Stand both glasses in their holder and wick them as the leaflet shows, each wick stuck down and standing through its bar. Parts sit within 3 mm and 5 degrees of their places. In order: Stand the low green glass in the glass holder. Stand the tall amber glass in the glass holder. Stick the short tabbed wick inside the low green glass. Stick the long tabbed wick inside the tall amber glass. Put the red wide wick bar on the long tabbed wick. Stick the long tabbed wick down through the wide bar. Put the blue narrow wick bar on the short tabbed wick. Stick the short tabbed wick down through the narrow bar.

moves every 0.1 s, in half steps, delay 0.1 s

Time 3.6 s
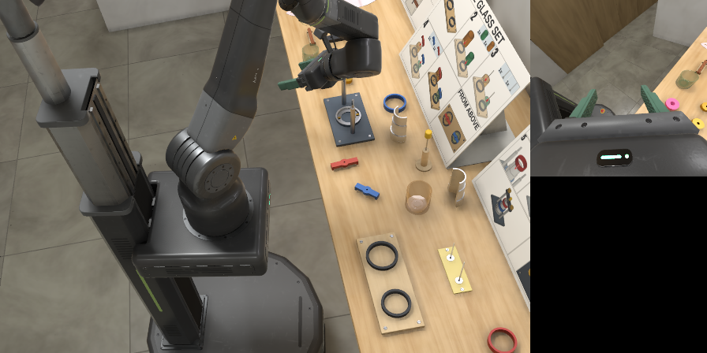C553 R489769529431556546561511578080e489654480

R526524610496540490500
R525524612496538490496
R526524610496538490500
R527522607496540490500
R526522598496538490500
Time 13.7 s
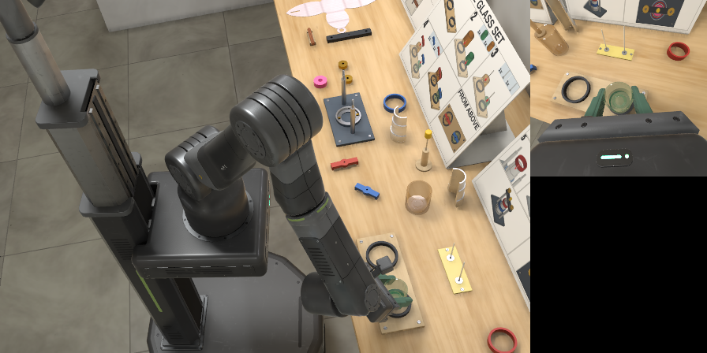C553 R539793389563570533546500411046e488661393

R503518503
R499518502
R497520503
R499518502
R499510502
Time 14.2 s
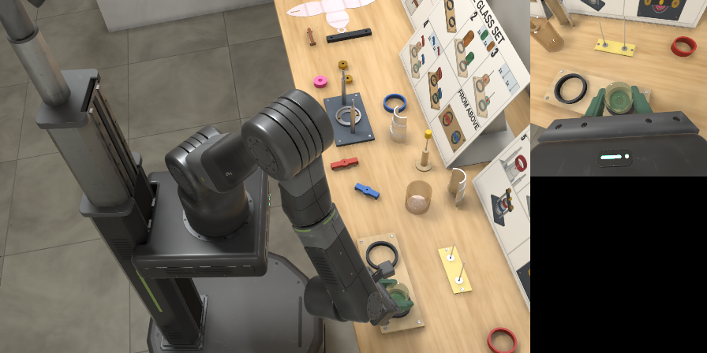C553 R540799389564570533546500411046e492666389

R498504504
hold
hold
R498500504500500500524
hold
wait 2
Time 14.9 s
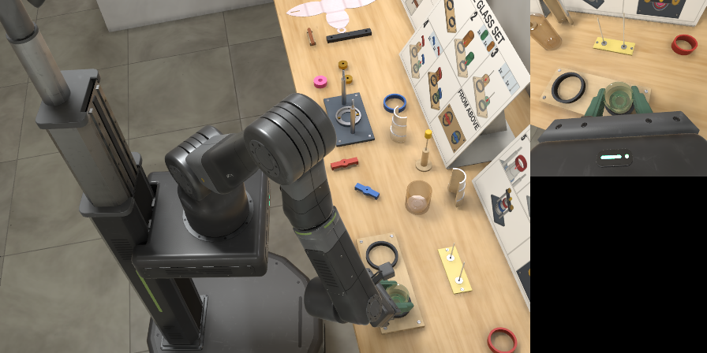C553 R540800389564570533546500411050e492666388

R499498502
hold
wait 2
R494480500
R489460500
R489442511
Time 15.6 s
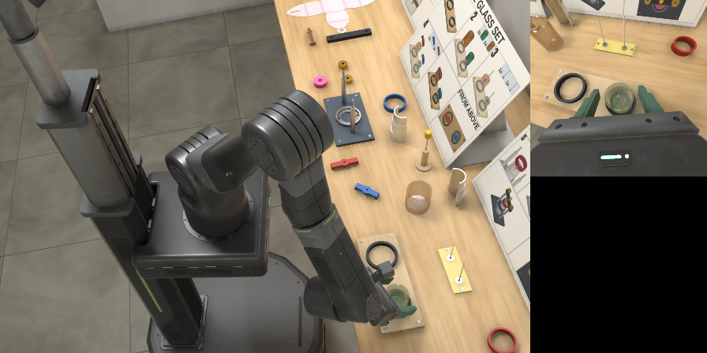C553 R539797389564570533546500411070e491665389

R495434528501496498503
R506446559502494494500
R517468585504492495505
R524486599504492495500
R525494601502492494503
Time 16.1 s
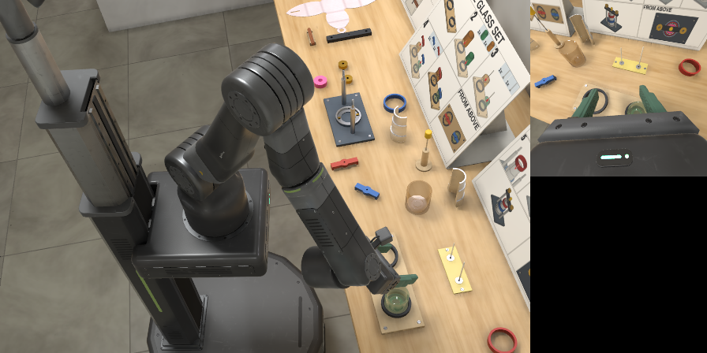C553 R541785403564567537550500413075e486655402

R525498601502492494500
R523498601504492495503
R522498602504492495500
R523498601504492495500
R521502591505490493500
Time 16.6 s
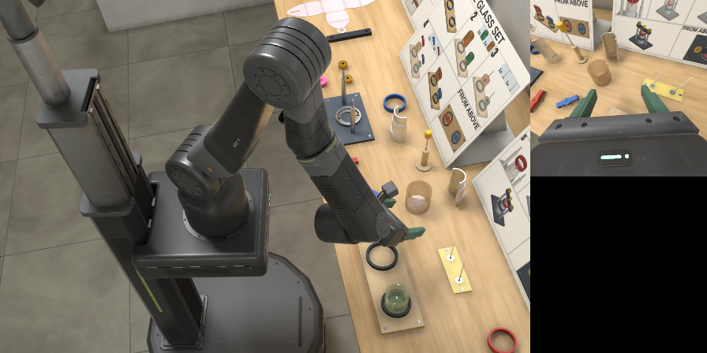C553 R548784433564563544556500417081e494654416

R517506579505490493500
R512510559
R509510541501498498500
R504506521
hold
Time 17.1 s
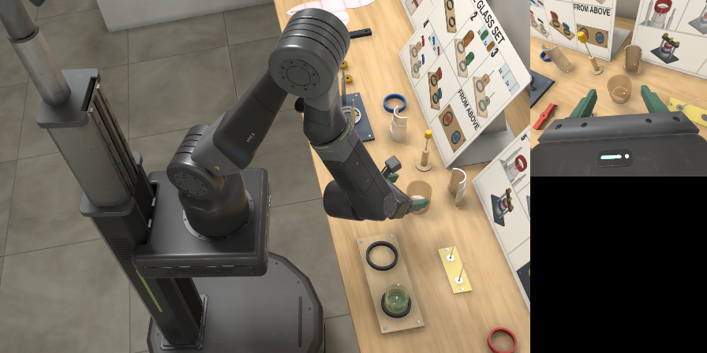C553 R552787447564561548560500420081e501657421

hold
R498498499
hold
hold
hold
R498500499
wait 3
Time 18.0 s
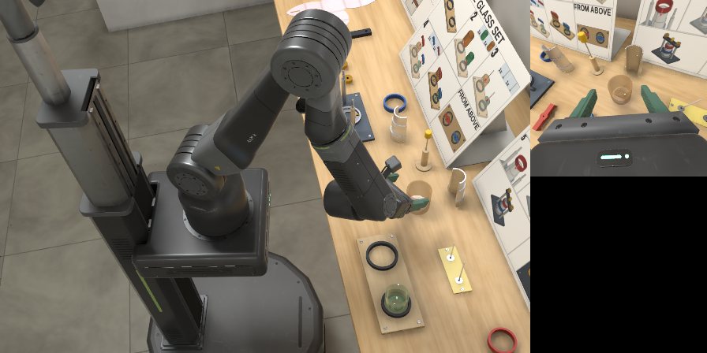C553 R552787447564561548560500420081e502657420

R508514506
R520528510
R525536513
R522534514
R518532514
R516528513
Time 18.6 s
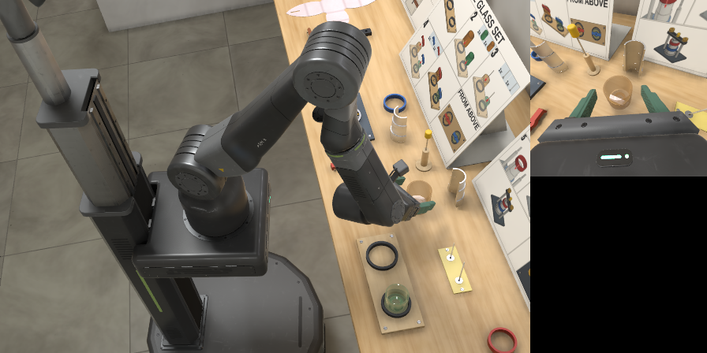C553 R557794449564561548560500420081e510664420

R516526513
R514522512
R508514508
hold
hold
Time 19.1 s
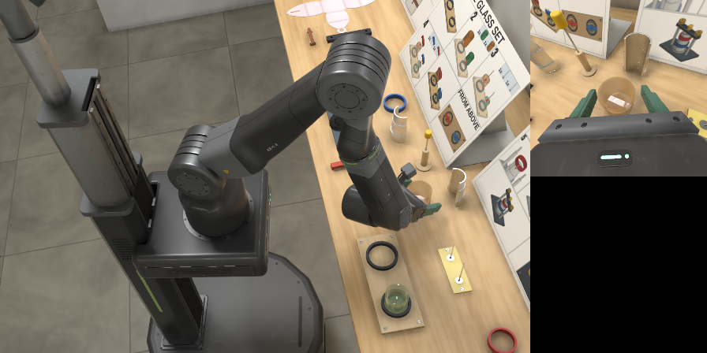C553 R561800452564561548560500420081e517670420

R497498501501500498460
R497498501501500498460
R497498501500500500460
R497498501500500500460
R498500499500500500460
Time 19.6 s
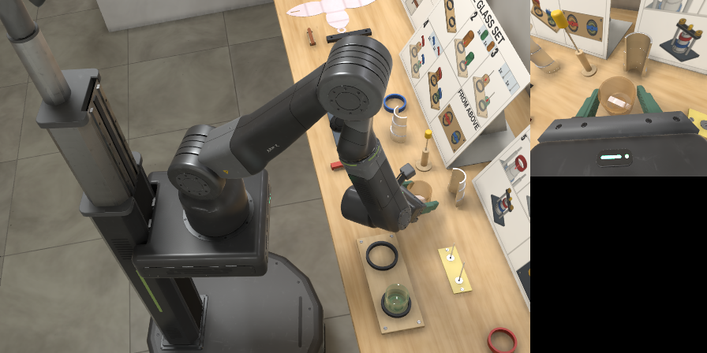C553 R561800452564560548560500420055e517671420

R500500500500500500490
R500500500500500500490
R500500500500500500490
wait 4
R496482498
R490464492
R477456473500504500500
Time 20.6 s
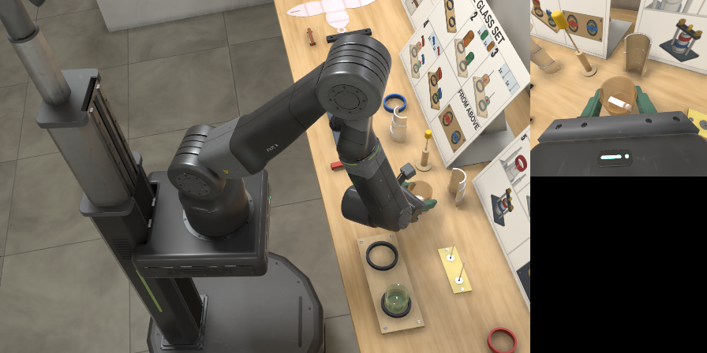C553 R561799452564560548560500420055e516669420

R464458450500508500500
R452468434500510500500
R445480425500512500500
R442490422500512500500
R442496422500512500500
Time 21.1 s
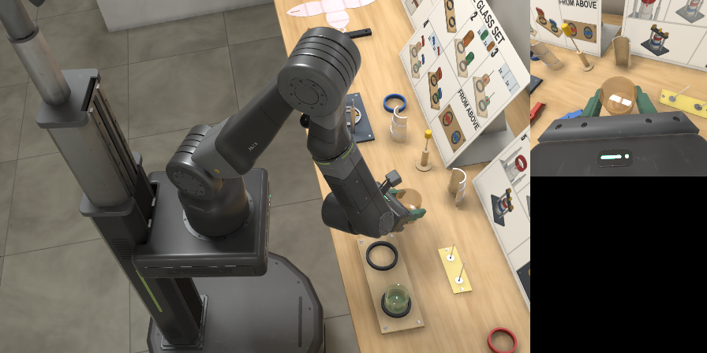C553 R551790438567560543554500416055e503660413

R448498428498512499500
R456498438498512499500
R465500453
R476500470
R486500486
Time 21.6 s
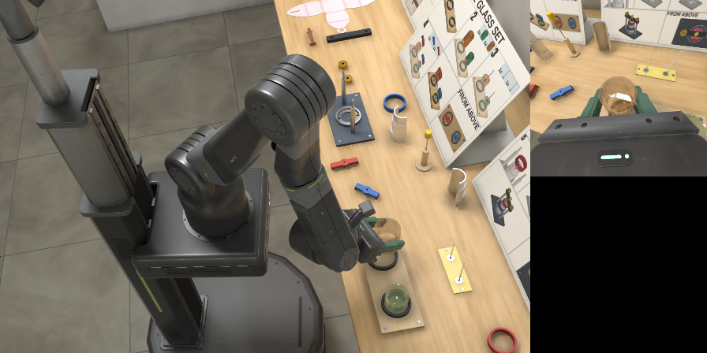C553 R538790420571560536546500411055e492660400

hold
hold
hold
hold
R499512502
R499526502
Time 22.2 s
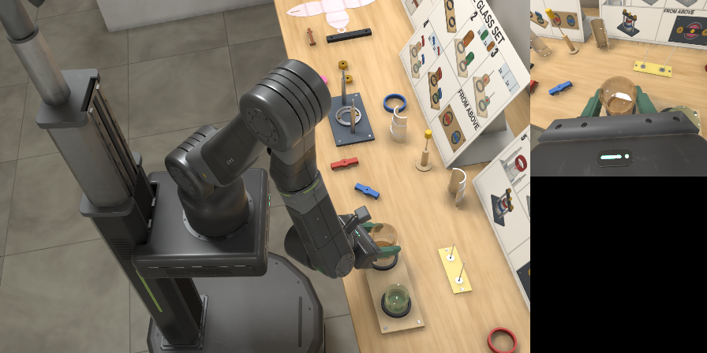C553 R536790418571560536546500411055e491660398

R500528500
R500522500
R497520501
R497518501
R499510502
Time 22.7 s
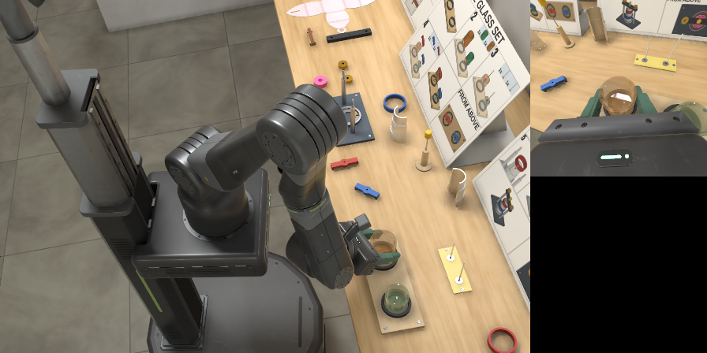C553 R536797418571560536546500411055e496666392

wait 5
R500500504
hold
hold
R500500504500500500523
hold
hold
hold
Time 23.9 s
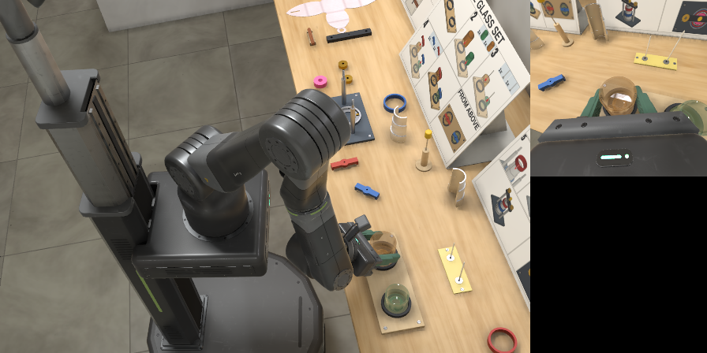C553 R536798418571560536545499411055e497668391

hold
hold
hold
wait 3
R498498499
hold
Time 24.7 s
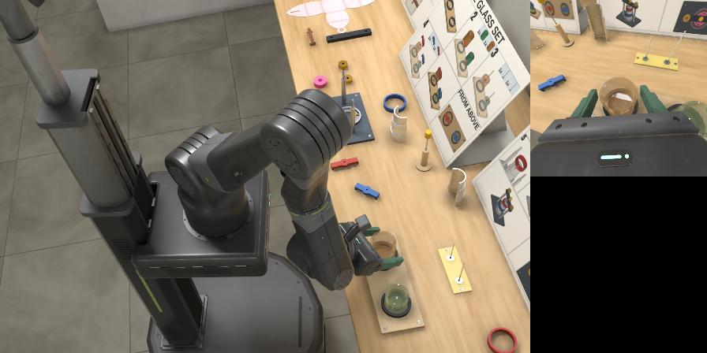C553 R536798418571560536546500411078e497668391

hold
hold
R492484499
R488464497
R492444494
R503434493500500500484
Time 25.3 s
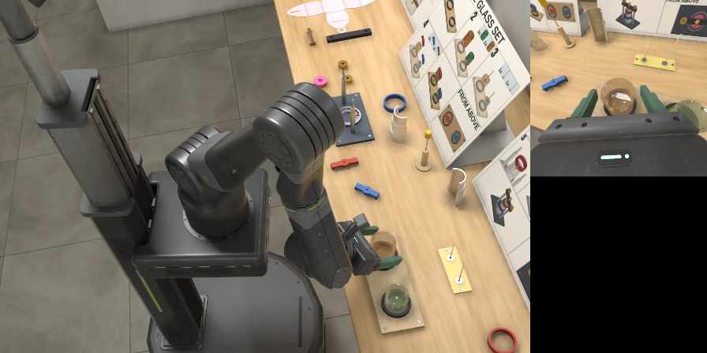C553 R535794417571560536546500411078e494664393

R536446491501500498500
R569466490501500498462
R590484488
R593494489501500498463
R584500490
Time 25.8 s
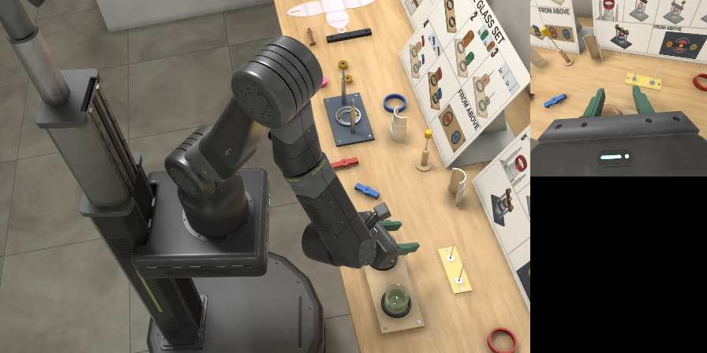C553 R548783414571560537546500411040e490655406

R571502491
R552506494501500498500
R536508498
R516506498
hold
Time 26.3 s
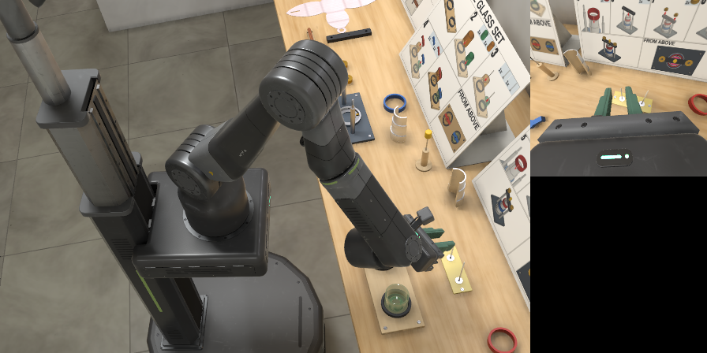C553 R566785412572559537546500411024e499660407

R497498501
hold
hold
hold
R507512505
R516524509
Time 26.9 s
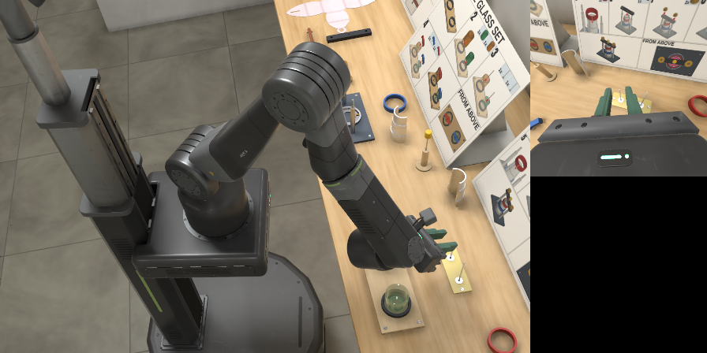C553 R566785412572558537546500411024e499660407

R518530510
R516528509
R513526510
R511520509
R506512507
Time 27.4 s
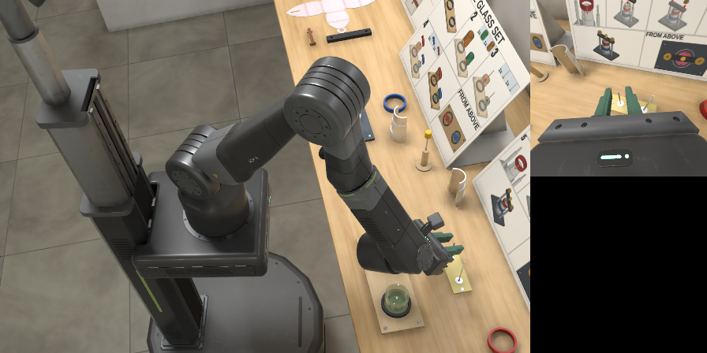C553 R571793414572559537546500411024e506666405

hold
hold
R497498501500502500476
hold
hold
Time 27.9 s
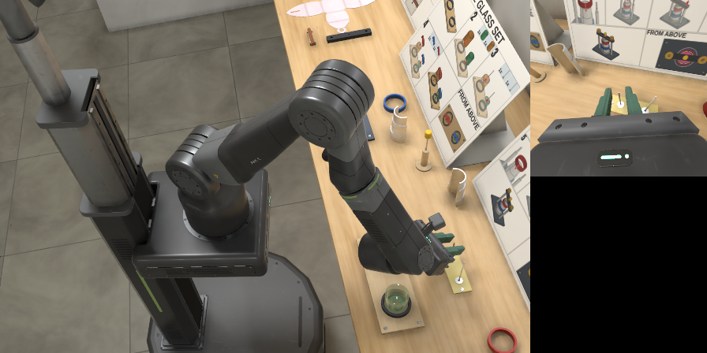C553 R571794414572559537545500411024e507668405

hold
hold
hold
hold
hold
R500478500
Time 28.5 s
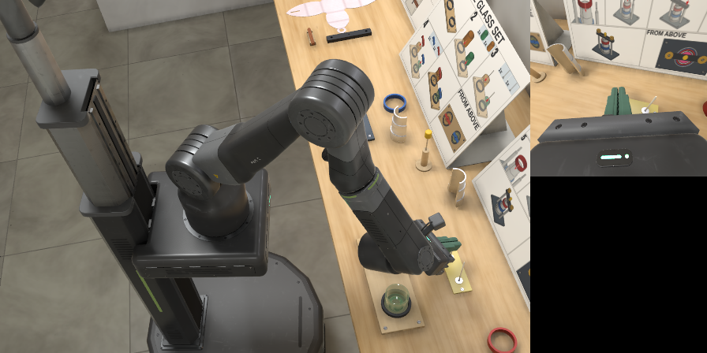C553 R571794414572559537545500411001e507668405

R494458498
R476450486
R457456469
R438466452
R425476441
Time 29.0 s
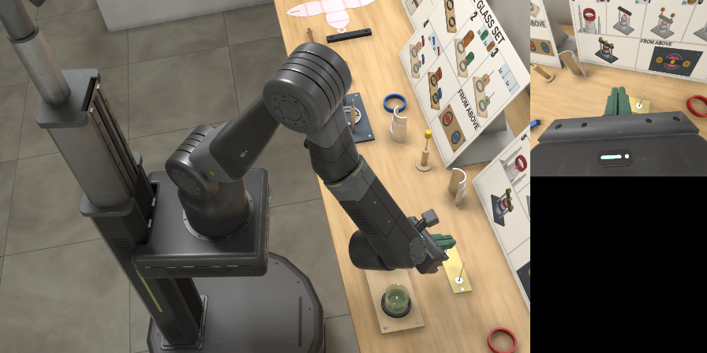C553 R565784410572559537545500411001e499661406

R418480436
R418480438
R425482445
R436486452
R451488462
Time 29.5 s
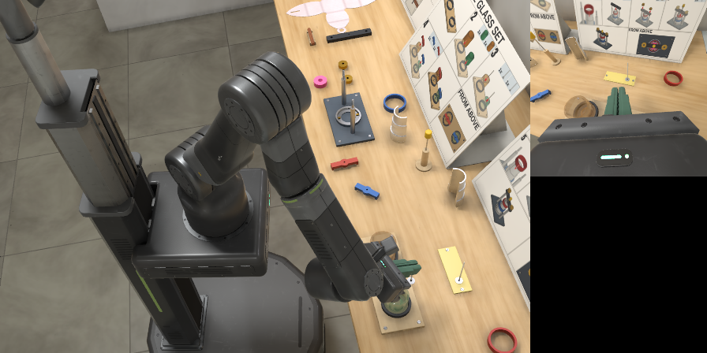C553 R543778392572558537545500411001e482655398

R465490475
R480496490
hold
hold
hold
hold
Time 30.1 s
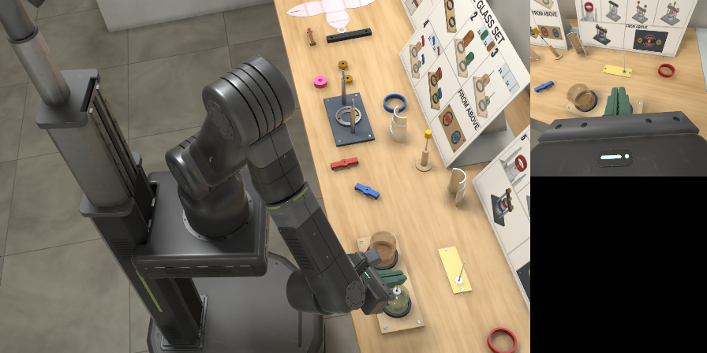C553 R538777388572558537545500411001e479655396

R500516500498500499500
R502532501496500498500
R502542501
R499542502502500501500
R497534501
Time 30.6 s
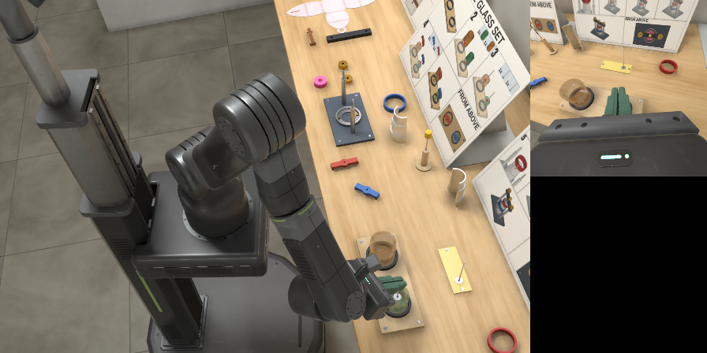C553 R538785388573559536545499411001e482658392

R497524503
R498516504
R499514502
R499510502
R501508503
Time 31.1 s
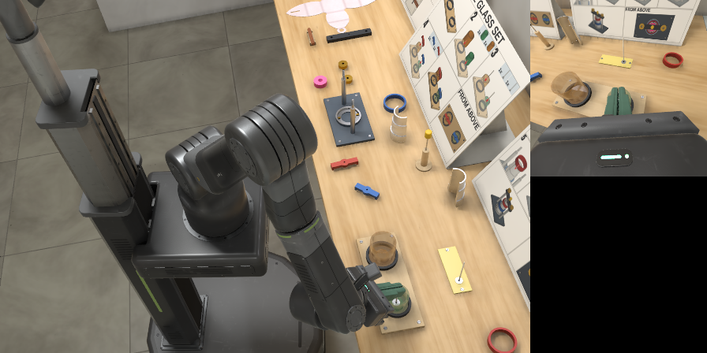C553 R538791388572558537545500411001e485664386

hold
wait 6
R501502503500500500520
hold
hold
hold
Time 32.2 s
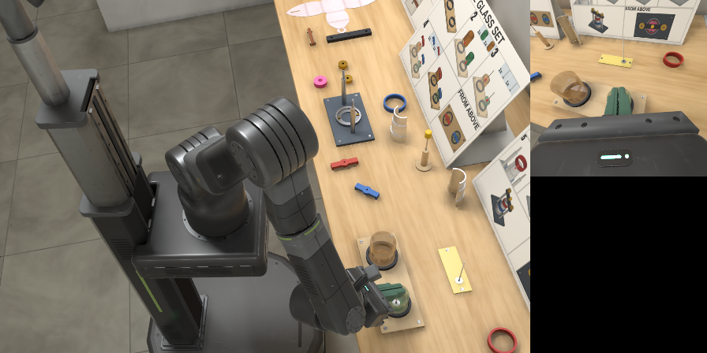C553 R538791388572558537545500411018e486665386

hold
hold
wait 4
R494480500
R496462498500498500500
R523458507500494500500
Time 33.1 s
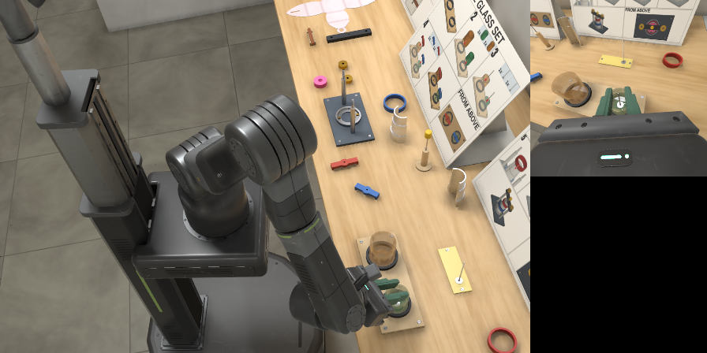C553 R538789388572558537545500411021e485664387

R557468519500490500503
R584478528500486500500
R594486530498484499500
R587488530498484499500
R575490527500484500500
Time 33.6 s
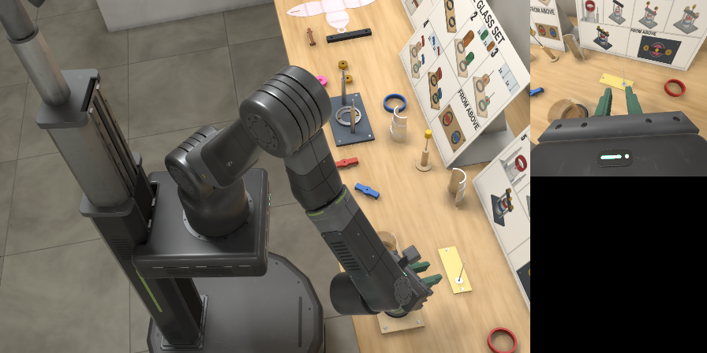C553 R557782393568559545555500417024e491661396

R559490520500490500500
R540494514
R518496508
hold
hold
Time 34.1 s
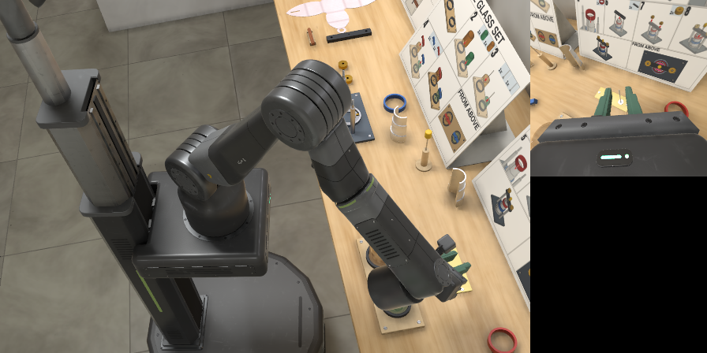C553 R568781397564559549560500420024e498663400

hold
R506510507
R514522512
R518530514
R516528513
R512526514
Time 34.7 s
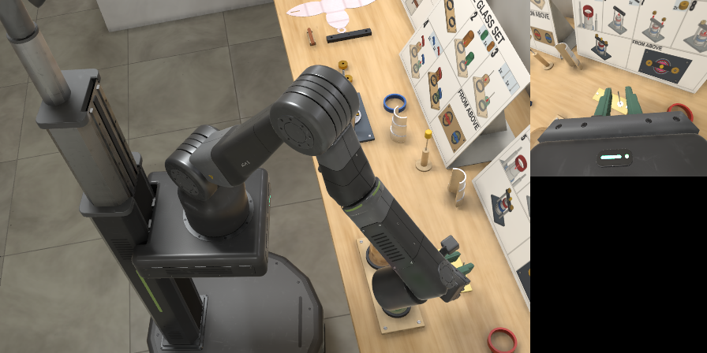C553 R572786399565559549560500420024e503667399

R511520511
R506510507
R500502504
hold
R499498502500500500476
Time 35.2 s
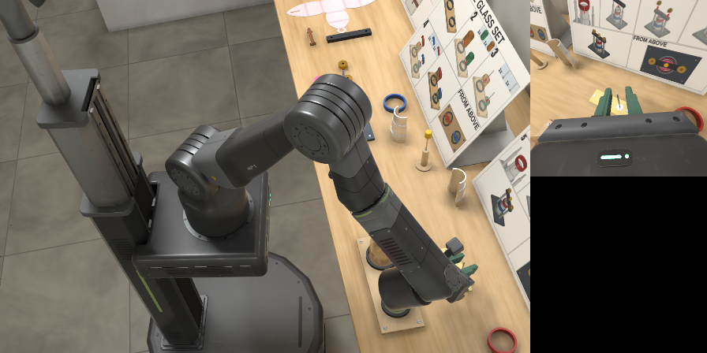C553 R574790401565559549560500420024e506669399

hold
hold
hold
hold
hold
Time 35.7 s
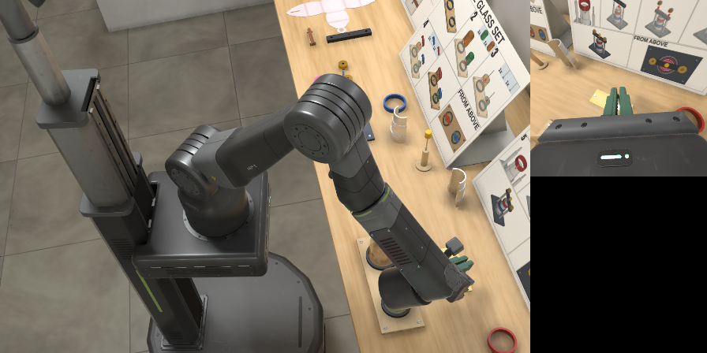C553 R574790401565559549560500420002e506669399

hold
hold
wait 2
R497478501
R495454502500498500500
R483434510500492500500
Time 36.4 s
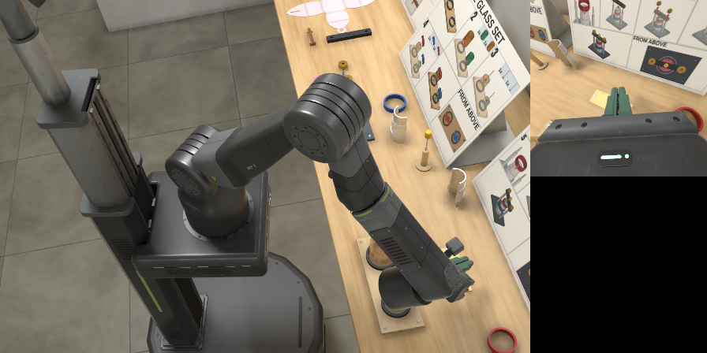C553 R574788400565559549560500420001e505668400

R466428518500486500500
R436444530500482500500
R408468540500478500500
R396480546500476500500
R396482546500476500500
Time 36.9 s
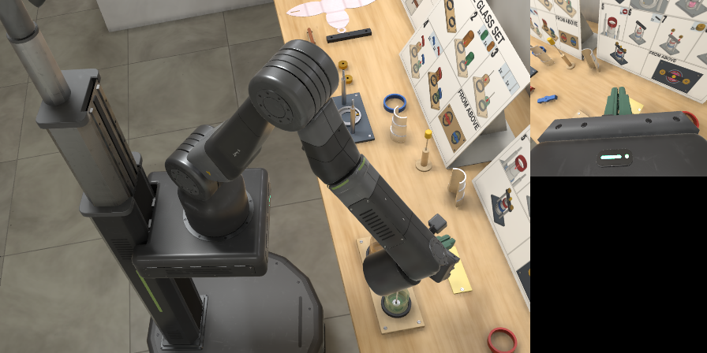C553 R561774406558559557570500429001e493657406

R402482544500476500500
R412484539500478500500
R431490530500484500500
R452494521500488500500
R476496512
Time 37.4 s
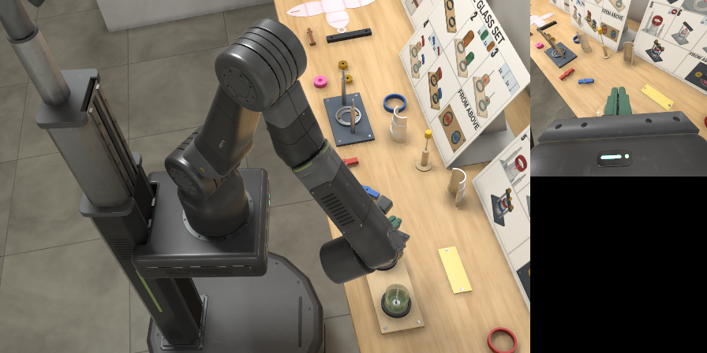C553 R537770416546559566582499443001e483650410

R491498505
hold
hold
R497520501501498503500
R495542502503498503500
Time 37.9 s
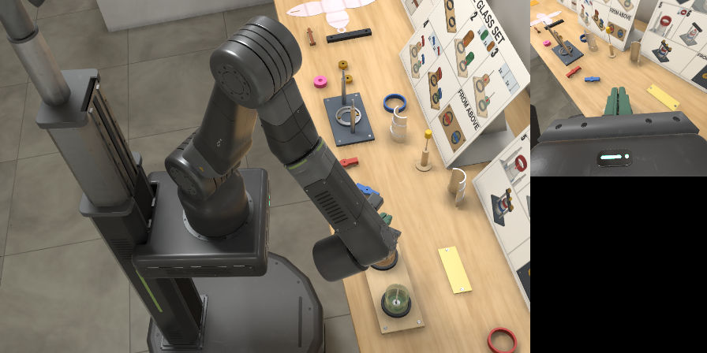C553 R534769418544559568584500446001e482650411

R497556501502500501500
R499558502498502499500
R499548502
R497534501498500499500
R497522501
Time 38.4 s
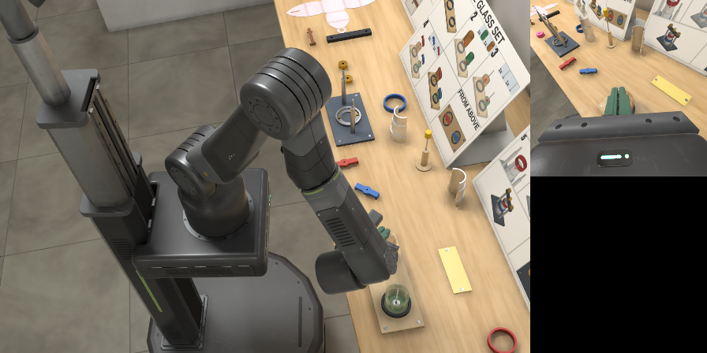C553 R534783418544559568584501446001e491658402

R497516501
R499512502
R501508503
hold
hold
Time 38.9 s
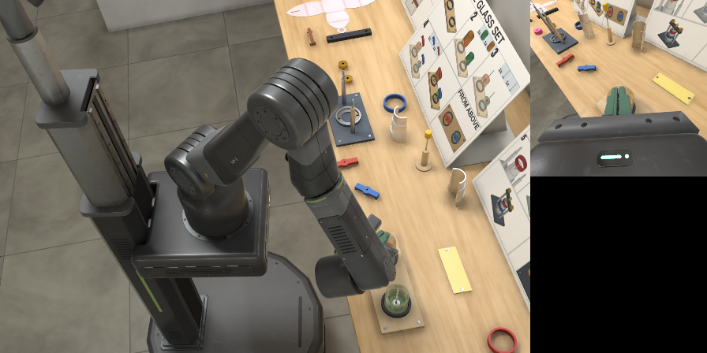C553 R533786418544558568584500446001e494661399

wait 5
R500508504498500499520
hold
R499506502499500502500
R499506502
hold
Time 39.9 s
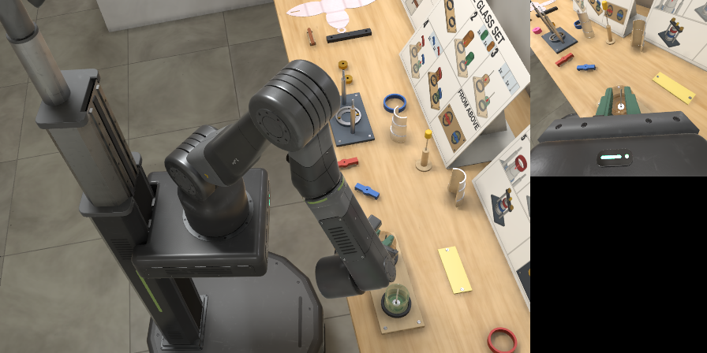C553 R534787418544559568584500446021e495661399

hold
hold
hold
hold
hold
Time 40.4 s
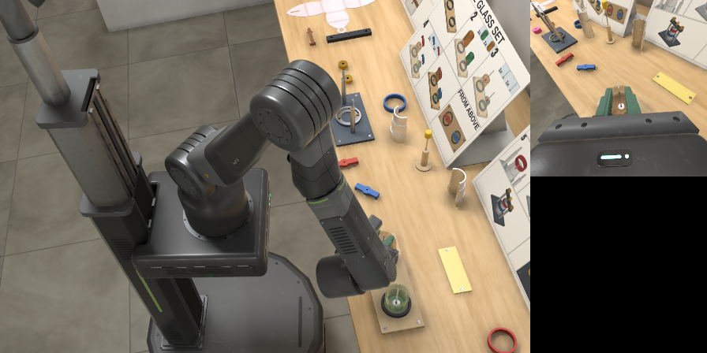C553 R534787418544559568584500446021e495661399

hold
hold
hold
hold
hold
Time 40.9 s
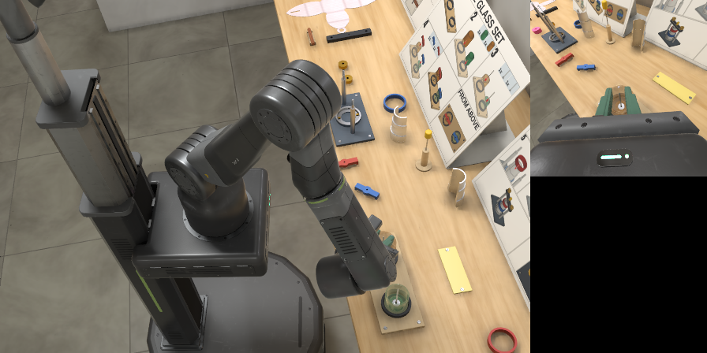C553 R534787418544559568584500446021e495661399

hold
hold
hold
hold
hold
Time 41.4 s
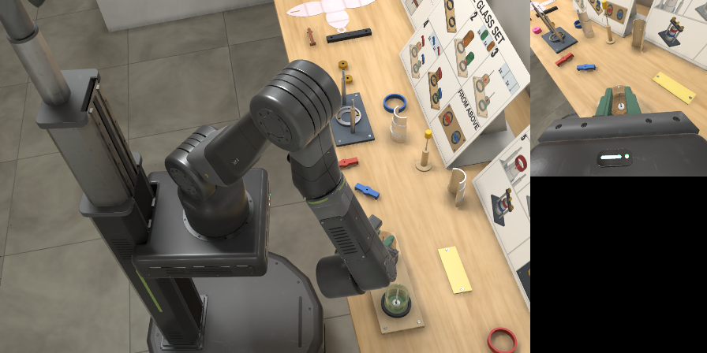C553 R534787418544559568584500446021e495661399

R496482498
R493466501500498500509
R486470529498488499500
R481488561498476499521
R480504585498470499500
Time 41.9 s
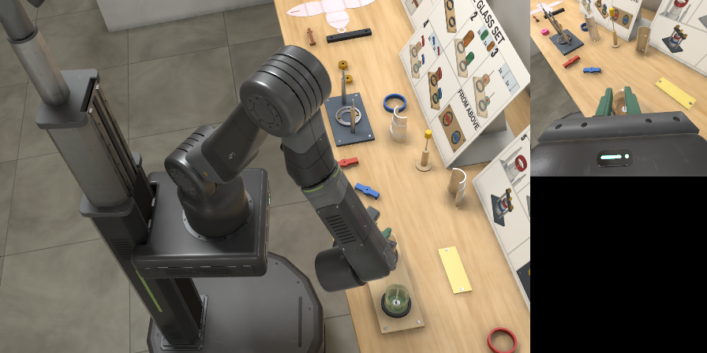C553 R532782422540559570587500451021e492658403

R478516595498468499532
R476520598499466502500
R477520597499464502512
R477520597498464499500
R477520597498466499512
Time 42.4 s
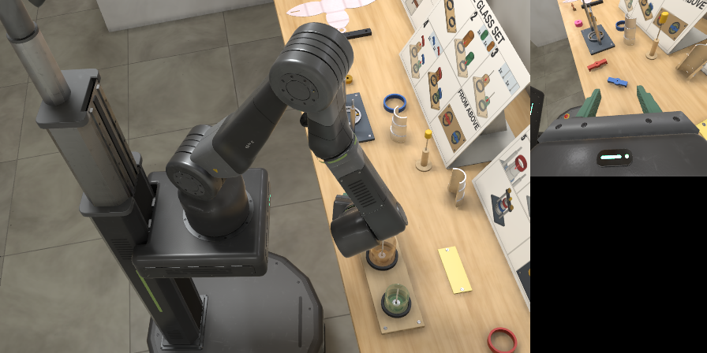C553 R526787447516560578598500480065e501659415

R477520597497466501500
R476518594497466501508
R477518586500470500500
R480516574500474500504
R486510555500480500500
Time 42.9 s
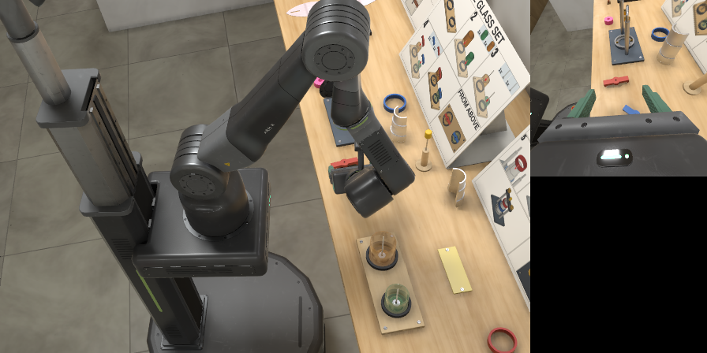C553 R520793473490562578599500513089e513663437

R490506539500486500500
R494504519
R498500506500498500500
hold
hold
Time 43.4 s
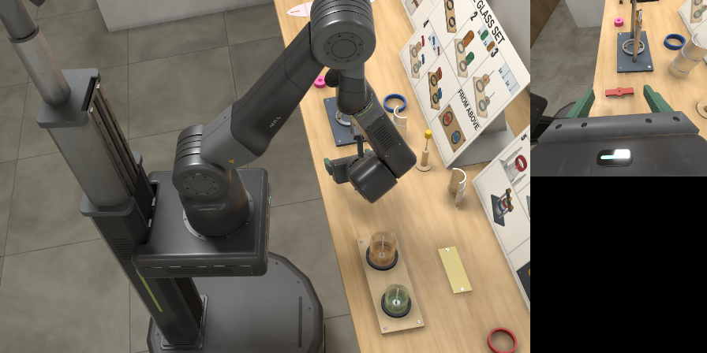C553 R519794479485562577598500519089e514664442

R496516509500498500500
R494532519
R493538521500498500500
R494534519
R494532519
